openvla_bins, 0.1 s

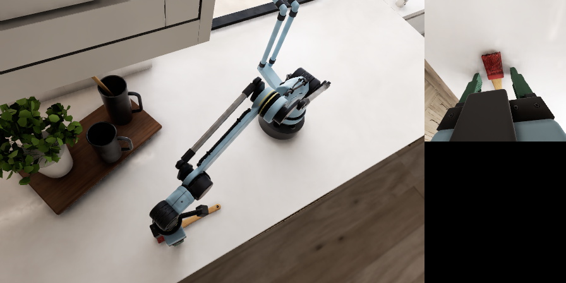R -113 249 797, -4 42 91, -47 -81 35, 65. Camera 848, 12 -45 -88

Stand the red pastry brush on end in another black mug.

128 129 129 128 128 128 148
